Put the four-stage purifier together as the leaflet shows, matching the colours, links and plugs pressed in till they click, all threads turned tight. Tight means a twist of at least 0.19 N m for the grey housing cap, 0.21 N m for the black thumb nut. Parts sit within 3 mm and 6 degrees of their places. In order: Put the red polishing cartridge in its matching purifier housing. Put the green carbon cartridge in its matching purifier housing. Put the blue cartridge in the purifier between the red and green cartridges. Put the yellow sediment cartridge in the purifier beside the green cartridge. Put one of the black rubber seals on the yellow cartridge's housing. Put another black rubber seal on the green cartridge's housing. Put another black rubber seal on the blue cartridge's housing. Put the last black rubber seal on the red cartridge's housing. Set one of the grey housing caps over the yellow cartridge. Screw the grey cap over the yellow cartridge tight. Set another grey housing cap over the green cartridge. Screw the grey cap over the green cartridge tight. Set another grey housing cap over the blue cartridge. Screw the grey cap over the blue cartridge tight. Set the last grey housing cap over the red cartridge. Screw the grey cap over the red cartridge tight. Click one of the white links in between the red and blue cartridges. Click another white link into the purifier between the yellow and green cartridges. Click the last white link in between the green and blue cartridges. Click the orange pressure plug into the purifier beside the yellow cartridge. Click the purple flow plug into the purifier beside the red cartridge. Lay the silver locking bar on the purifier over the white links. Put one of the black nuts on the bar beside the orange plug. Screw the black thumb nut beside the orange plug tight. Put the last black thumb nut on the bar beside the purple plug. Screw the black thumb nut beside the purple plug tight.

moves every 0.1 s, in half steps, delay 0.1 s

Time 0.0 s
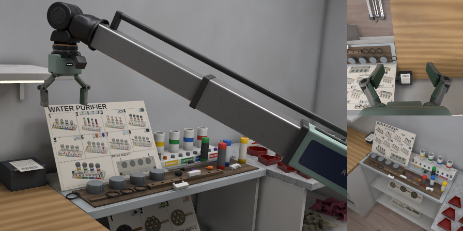C510 R433545510500600500423500436096e455498504

hold
R513504510
R533510525500502500500
R563518550500504500500
R593524571500508500500
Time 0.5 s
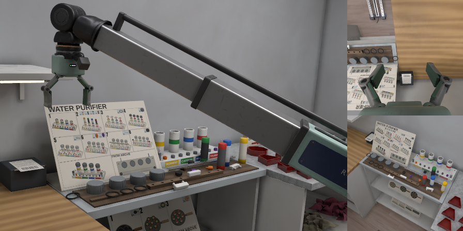C510 R437546513500600500423500436096e459499507

R612530588500508500500
R622532595500508500500
R625534598500508500500
R627534599500510500500
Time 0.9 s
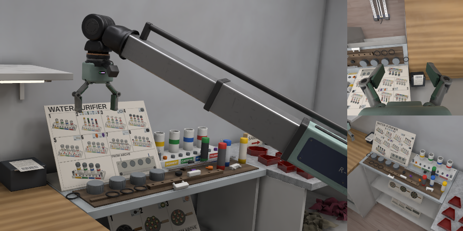C510 R456551529500600500420500440096e477504520

R627534599500510500500
R626534597501510498500
R626534597501508498500
R626532597501508498500
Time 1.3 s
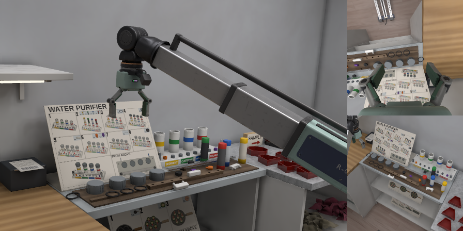C510 R477557545500600500417500445096e497510534

R627532599501508498500
R627532599500508500500
R625534598500510500500
R625534598500510500500
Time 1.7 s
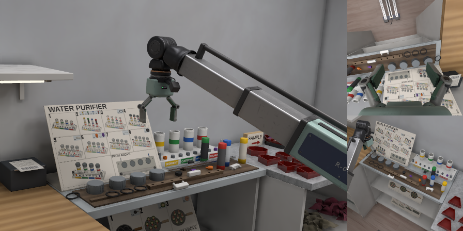C510 R498562561500600499414499449096e517515548

R625534598503510499500
R625534598503508499500
R628534597501508498500
R626534597501508498500
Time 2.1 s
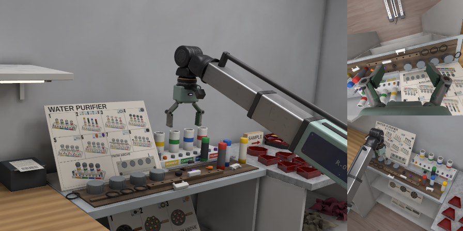C510 R519568578500600500412499453096e535520561

R626534597501508498500
R625532598501510498500
R627532599500510500500
R627532599500510500500
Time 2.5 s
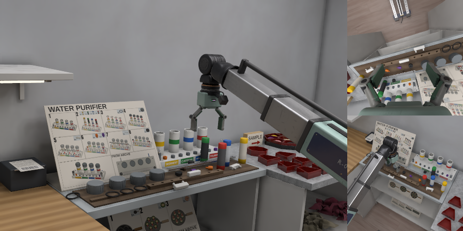C510 R540574594500600499409500458096e554525575

R626534597502508501500
R626534597503508499500
R624534596501508498500
R618530593501508498500
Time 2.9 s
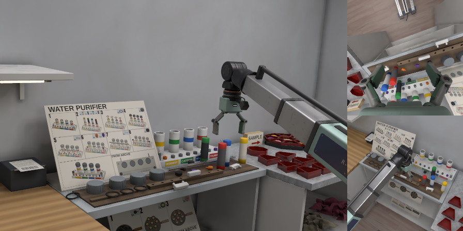C510 R561579610499600500407499462096e572530589

R599526578501508498500
R575520559
R546512535
hold
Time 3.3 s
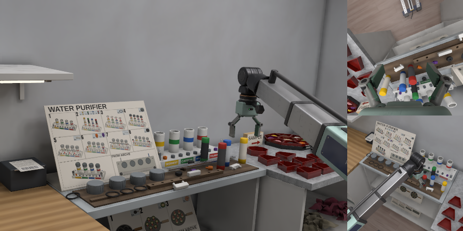C510 R575583621500600500406500465096e584533599

R508502506
hold
hold
hold
B502500500
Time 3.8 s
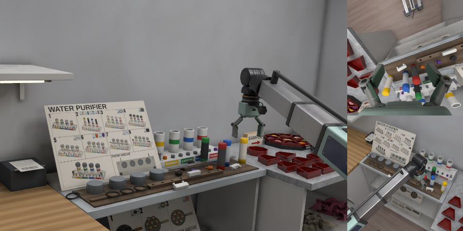C510 R576583622500600500406500465096e584533600

B510500500
B525500500
B541500500
B550500499
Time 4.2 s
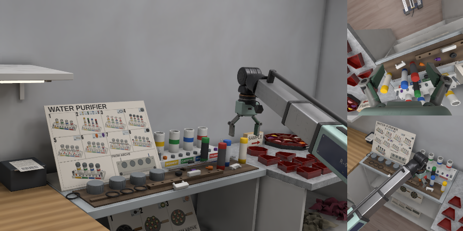C510 R570583629500600500406500465096e578533607

B551500499
B544500500
B531500500
B514500500
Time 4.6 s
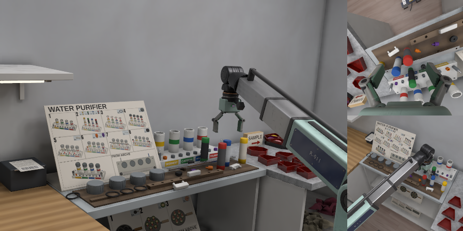C510 R558584644500600500406500466096e566533622

hold
hold
hold
hold
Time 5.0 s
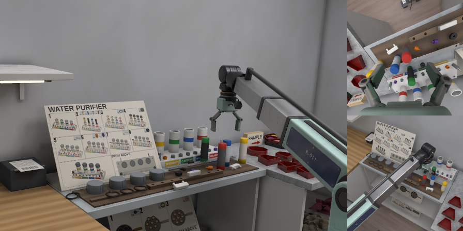C510 R558583644500600500406500466096e566533622

hold
R497518503
R493536506
R490552507
R491558505500502500500
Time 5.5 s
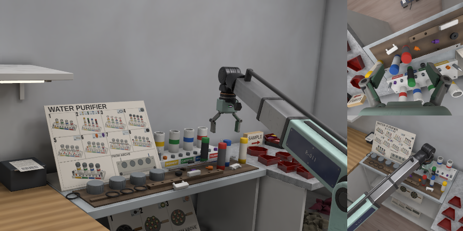C510 R557587645500600500406500466096e565537622

R495552502
R497544501
hold
R500512500
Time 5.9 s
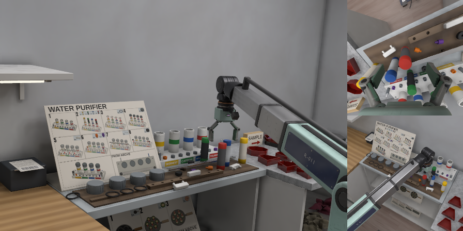C510 R556595645500600500406500466096e565544623

hold
hold
R500500500500500500460
R500500500500500500460
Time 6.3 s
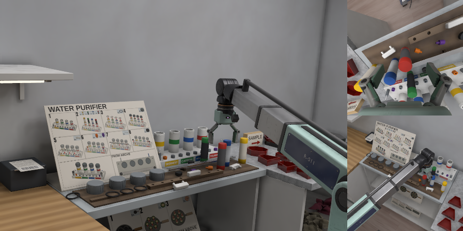C510 R556596645500600500406500466096e565544623

R500500500500500500460
R500500500500500500460
R500500500500500500460
R500500500500500500460
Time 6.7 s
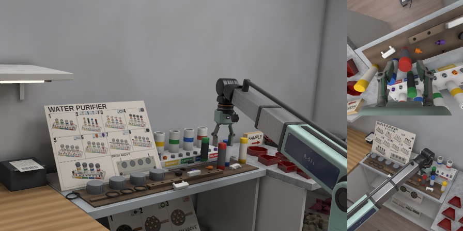C510 R556596645500600500406500466052e565544623

R500500500500500500460
R500502500500500500467
hold
hold
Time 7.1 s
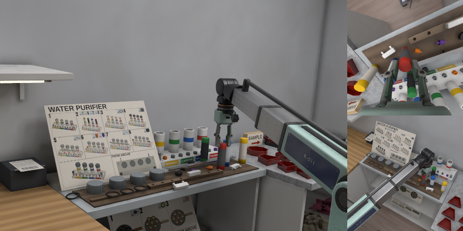C510 R556596645500600500406500466033e565544623

hold
hold
hold
R500474500
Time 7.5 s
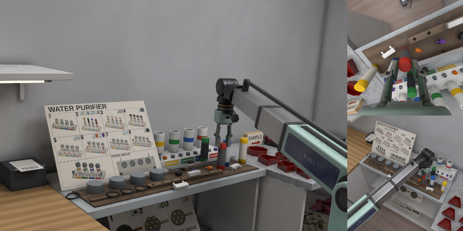C510 R556596645500600500406500466033e565544623

R499444502
R499398502
R497366507
R493360532
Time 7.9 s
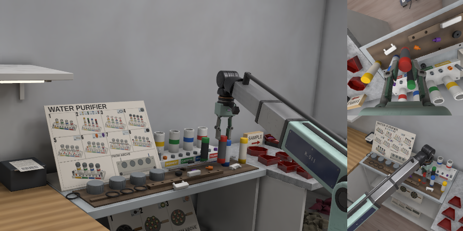C510 R556583646500600500406500466033e565533623

R484372561
R475410603
R468446632
R464476652
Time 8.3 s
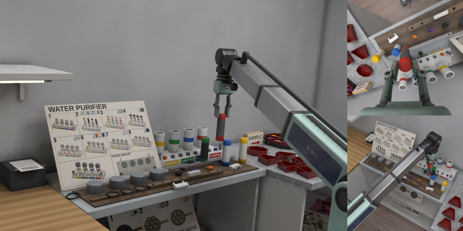C510 R553565659500600500406500466033e561517638

R461490660
R461494660
R461494660
R461494653
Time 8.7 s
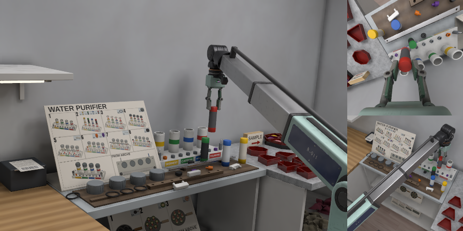C510 R546564686500600499406500467033e554514664

R464496643
R471498616
R479498583
R489498545
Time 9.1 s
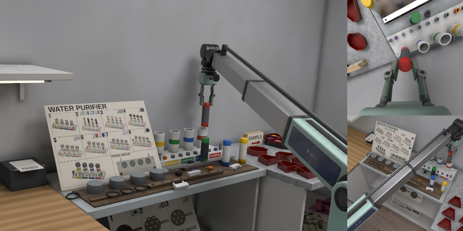C510 R541563707500600500406500466033e549513684

hold
hold
hold
hold
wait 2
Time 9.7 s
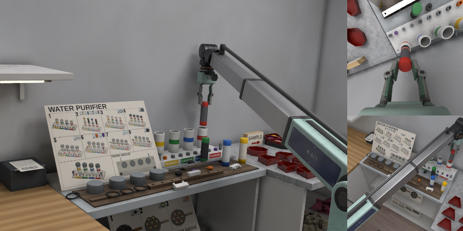C510 R540563709500600500406500466033e548513686

R500508500
R498520499
R498532499
R498544499
R500566500
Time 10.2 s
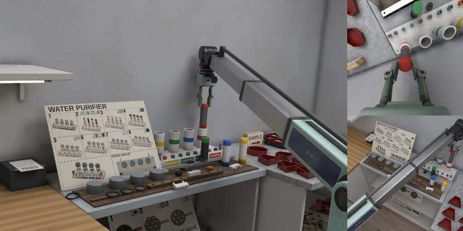C510 R540567709500600500406500466033e548517686

R500590500
R500602500
R500600500
R500578500
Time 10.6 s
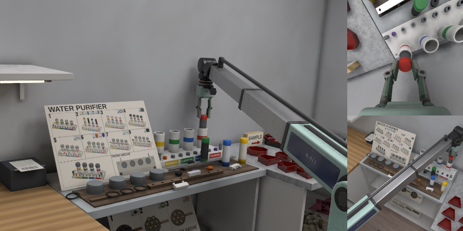C510 R540583709500600500406500466033e548531686

R500554500
R500528500
hold
hold
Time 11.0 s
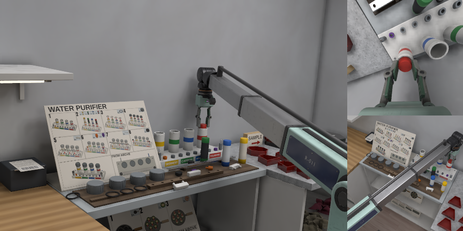C510 R540590709500600500406500466033e548538686

hold
hold
R500500500498500499517
hold
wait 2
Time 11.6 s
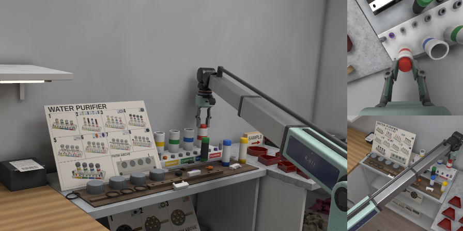C510 R540590709501600499406500466042e548538686

hold
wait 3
R501482498
R500466491500498500500
R502464466500490500500
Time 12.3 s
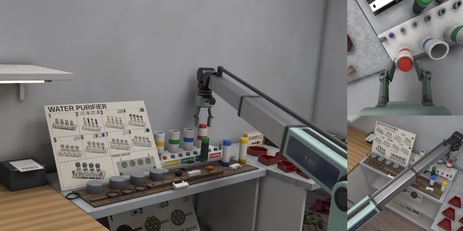C510 R540589709501600499406500466050e548536686

R503478434502480501508
R504498395502470501500
R503510368502464501500
R503518357500462500500
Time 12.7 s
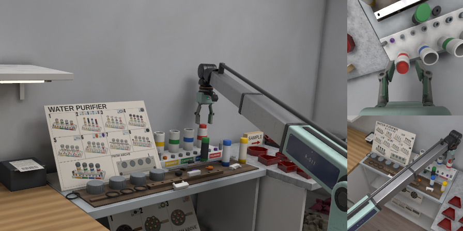C510 R541585697500600500410500456058e549534671

R504518366500462500500
R504516395500470500500
R502510426499478502500
R501506459
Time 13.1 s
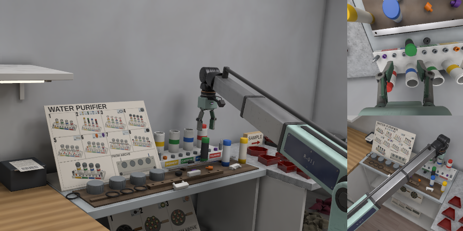C510 R541588677500600501421501439058e550537652

hold
hold
hold
hold
